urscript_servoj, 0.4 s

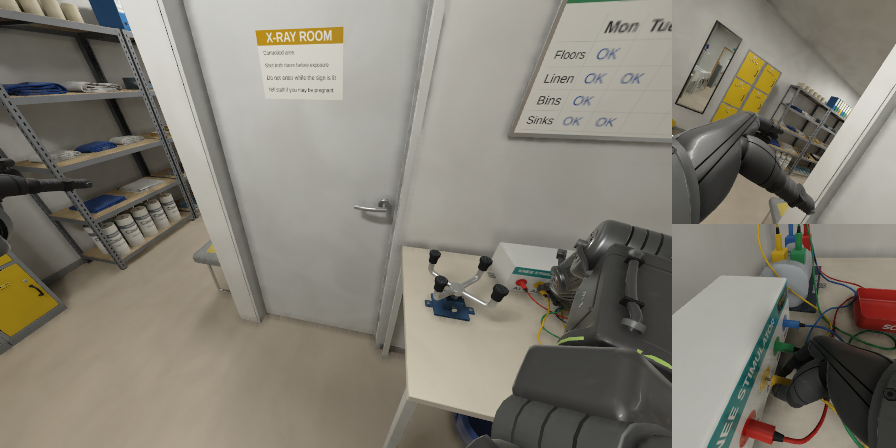R joints -56 107 -33 56 147 -5 109, 247 -843 48, 62 -26 -74, -66 -68 -31, 1, tips 12 31 104, 13 50 105, 6 37 53, -8 36 47, -18 35 43. L joints 121 55 -101 125 23 -75 161, 578 175 494, 86 -48 -18, -51 -83 -23, 81, tips 13 10 103, 18 -89 104, 3 -89 105, -11 -90 102, -24 -88 86. Torso joints 775. Base. Head -28 33. Camera 130 -42 605, 74 -39 -54, -47 -88 0
servoj([-0.9782, 1.8601, -0.5753, 0.9783, 2.5571, -0.0959, 1.9062]) # right
rq_move(253) # right
set_thumb([0.012, 0.031, 0.104]) # right
set_index([0.013, 0.050, 0.105]) # right
set_middle([0.006, 0.037, 0.053]) # right
set_ring([-0.008, 0.036, 0.047]) # right
set_little([-0.018, 0.035, 0.043]) # right
servoj([2.1041, 0.9552, -1.7617, 2.1776, 0.4063, -1.3150, 2.8119]) # left
rq_move(0) # left
set_thumb([0.013, 0.010, 0.103]) # left
set_index([0.018, -0.089, 0.104]) # left
set_middle([0.003, -0.089, 0.105]) # left
set_ring([-0.011, -0.090, 0.102]) # left
set_little([-0.024, -0.088, 0.086]) # left
set_torso([0.775])
set_base([0.000, 0.000, 0.0000])
set_head([-0.4876, 0.5753])

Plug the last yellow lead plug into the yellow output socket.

servoj([-0.9879, 1.8330, -0.4882, 0.9001, 2.5199, -0.2338, 1.8482]) # right
rq_move(255) # right
set_thumb([0.018, 0.053, 0.094]) # right
set_index([0.018, 0.028, 0.094]) # right
set_middle([0.006, 0.038, 0.053]) # right
set_ring([-0.009, 0.036, 0.047]) # right
servoj([2.1038, 0.9531, -1.7618, 2.1760, 0.4063, -1.3154, 2.8120]) # left
set_base([0.000, 0.000, 0.0005])
set_head([-0.4854, 0.5776])
